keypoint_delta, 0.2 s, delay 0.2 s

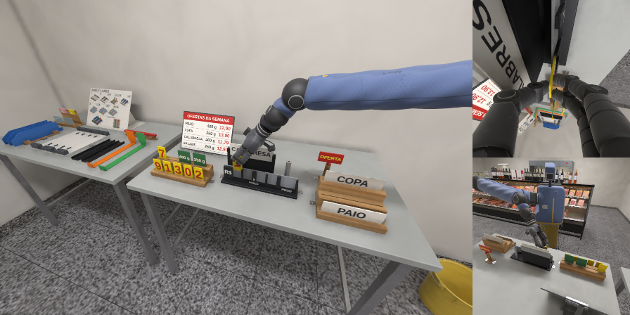R 6 415 667, -48 81 33, -36 15 -92, 0, tips 0 -12 176, 15 10 178, -15 10 178. Base. Head 2 32. Camera 1413, 0 53 85, 100 0 0

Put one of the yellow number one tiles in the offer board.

R493523488515493525512496527t500510495i500492497m500493497 B500500500
